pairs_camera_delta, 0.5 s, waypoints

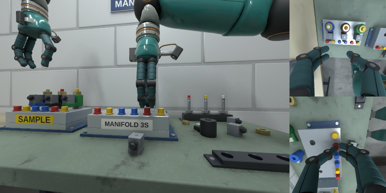R 7 11 243, -1 100 0, -10 0 -99, 4, tips 0 -11 145, 12 10 147, -12 10 147. L -357 -113 318, 1 100 1, 99 0 -10, 44, tips 0 32 146, 12 -30 147, -12 -30 147. Base. Head 6 0. Camera 105, 0 -100 0

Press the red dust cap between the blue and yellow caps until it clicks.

R: position x=+0 y=+24 z=+0 rotation rx=+0.1 ry=-0.1 rz=+0.1 grip=-3 thumb thumb_x=+0 thumb_y=+5 thumb_z=+0 index index_x=+0 index_y=-6 index_z=+0 middle middle_x=+0 middle_y=-7 middle_z=+0 | L: position x=+0 y=+0 z=+0 grip=+1 thumb thumb_x=+0 thumb_y=+0 thumb_z=+0 index index_x=+0 index_y=+0 index_z=+0 middle middle_x=+0 middle_y=+0 middle_z=+0 | base forward=+0 left=+0 turn_left=+0.0 | head pan=+0.0 tilt=-0.1
